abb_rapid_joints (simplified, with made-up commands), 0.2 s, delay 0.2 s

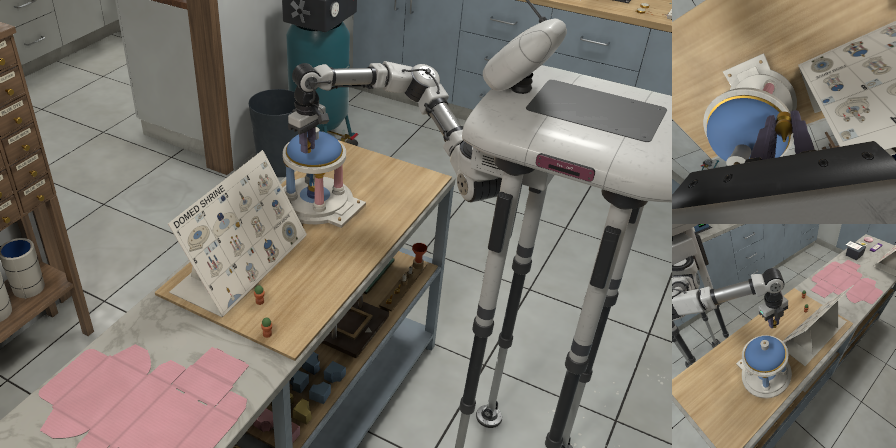R joints 39 112 -79 90 -67 99 -115, 747 92 292, 0 1 -100, 18 98 1, 21. Torso joints 667. Base. Camera -306 1683 1477, 41 -68 -61, -86 -52 0
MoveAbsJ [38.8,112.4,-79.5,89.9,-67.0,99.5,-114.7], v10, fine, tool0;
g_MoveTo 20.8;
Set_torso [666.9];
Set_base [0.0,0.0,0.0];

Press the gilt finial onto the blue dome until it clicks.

MoveAbsJ [42.1,115.3,-77.6,76.9,-67.2,106.7,-125.1], v300, fine, tool0;
g_MoveTo 0.3;
Set_base [0.0,0.1,0.0];
